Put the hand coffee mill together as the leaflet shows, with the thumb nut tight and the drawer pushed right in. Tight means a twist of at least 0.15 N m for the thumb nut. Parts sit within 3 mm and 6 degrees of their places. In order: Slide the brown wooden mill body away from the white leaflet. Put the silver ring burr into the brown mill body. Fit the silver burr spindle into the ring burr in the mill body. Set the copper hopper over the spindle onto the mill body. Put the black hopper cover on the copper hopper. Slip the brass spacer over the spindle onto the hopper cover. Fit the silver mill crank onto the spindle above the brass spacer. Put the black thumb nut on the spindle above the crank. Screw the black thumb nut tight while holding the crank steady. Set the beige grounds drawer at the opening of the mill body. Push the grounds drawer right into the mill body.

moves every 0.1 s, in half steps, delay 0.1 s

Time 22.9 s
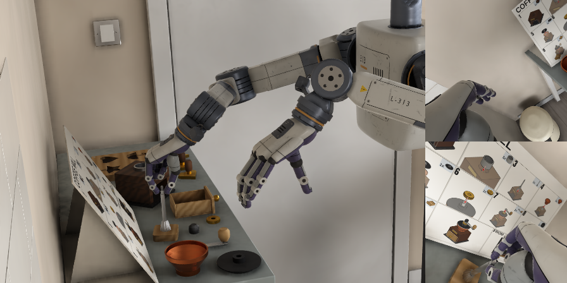C518 R460652635492600500400492501008t515530625i515563626m506544574r490540565l479539559e509611716 L520616534500600500597500523096t515512623i521394624m504394625r487393622l472396602e619590511

Rt500507500i501494500m500500501r500500501l500500501
Ri500496500
R500500500500502500500i500498501m500500501
Rt499500500i501495500
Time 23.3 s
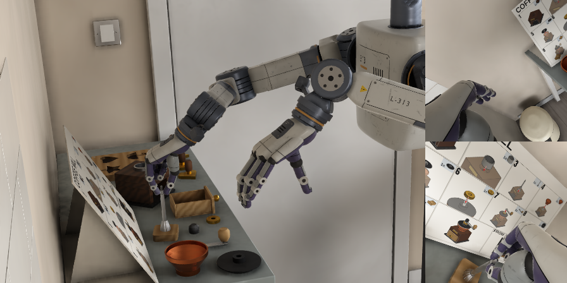C518 R460652635492600500400492500000t515536625i516557625m506543574r490540566l478539560e509611716 L520616534500600500597500523096t515512623i521394624m504394625r487393622l472396602e619590511

Rt500499500
Rt501506498i501496498m500500499r500500499
Rt501513496i501492496m500500497r500500497l501500497
R500500500t502518494i502488495
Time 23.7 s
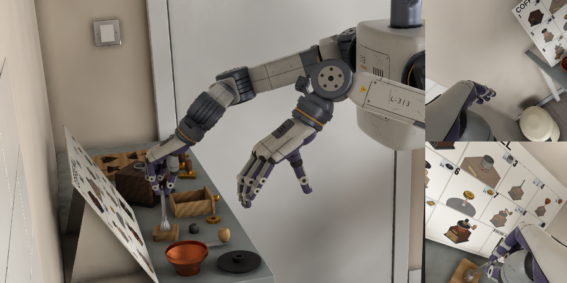C518 R459652635492600500400492501000t515536624i517555625m506544574r490540566l478539560e509611716 L520616534500600500597500523096t515512623i521394624m504394625r487393622l472396602e619590511

R500498500t502515495m500500497r500500497
R500494500i502487495m500500497r500500497l501500497
R500490500i502486494m500500497r500500497
R500482503m500500497r500500497
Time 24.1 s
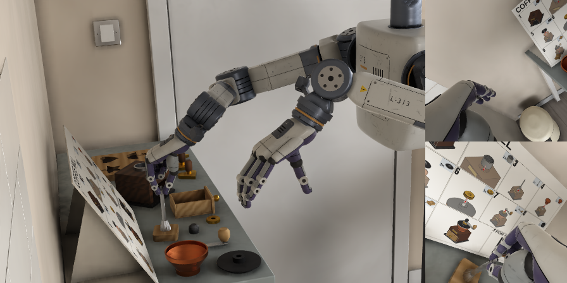C518 R460652635492600500400492501000t515538624i517555625m506544570r490540562l479539556e509611716 L520616534500600500597500523096t515512623i521394624m504394625r487393622l472396602e619590511

R498474507m500500497r500500497l500500498e497482508
R495462515500496500500e496476520
R492454527499492499500i501487495m500500497r500501497l500500498e499474531 L500500500
R485450546499488499500e505478553
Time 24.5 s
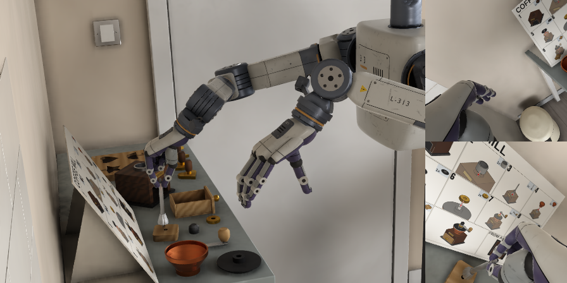C518 R459646637492600500400492499000t515538624i517555625m506544566r491540559l479539553e508607719 L520616534500600500597500523096t515512623i521394624m504394625r487393622l472396602e619590511

R480448564500484500500e510476567
R477454581500480500500m500501498r499501499l500501499e516476580
R473458589500478500500e524474589
R473464595500478500500
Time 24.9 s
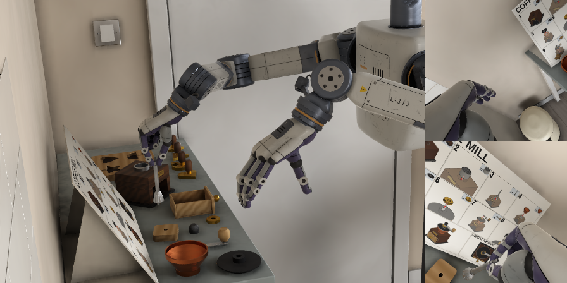C518 R454636651492600499401492487000t515538624i516555625m506544564r490541557l479540552e511602735 L520616534500600500597500523096t515512623i521394624m504394625r487393622l472396602e619590511

R472468596500478500500r500502499l500501499
R470472598499476499500
R469476599499476499500
R470478601500478500500
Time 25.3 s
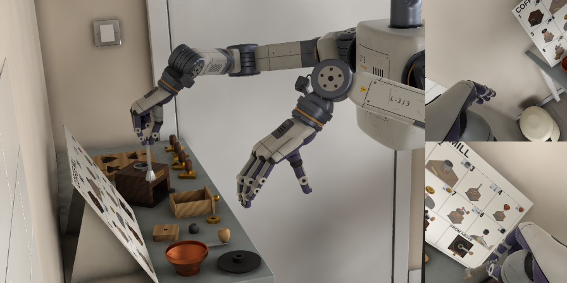C518 R448629671493600498405493470000t515538624i516555625m506545563r490543556l478541551e519599751 L520616534500600500597500523096t515512623i521394624m504394625r487393622l472396602e619590511

R472482596500478500500
R473488589500480500500e533490545
R477494578499482501500e527490535
R482500560499486501500
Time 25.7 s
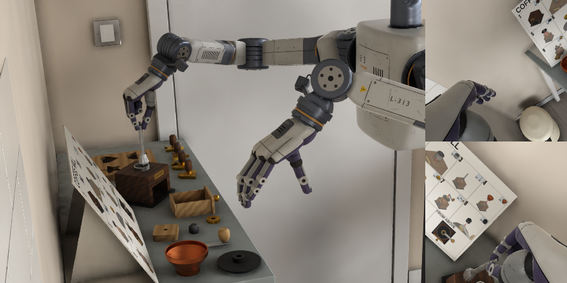C518 R442626690493600497410492456000t515538624i516555625m506545563r490543556l478541551e526597761 L520616534500600500597500523096t515512623i521394624m504394625r487393622l472396602e619590511

R487502545500488500500
R492504527
R494504514500496500500
R498502504
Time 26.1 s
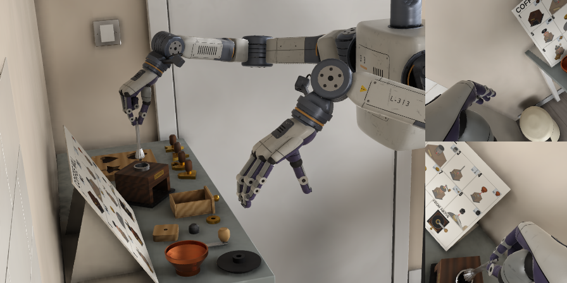C518 R440627699493600496414492450000t515538624i516555625m506545563r490543556l478541551e528597763 L520616534500600500597500523096t515512623i521394624m504394625r487393622l472396602e619590511

hold
hold
R501502501
R501506501
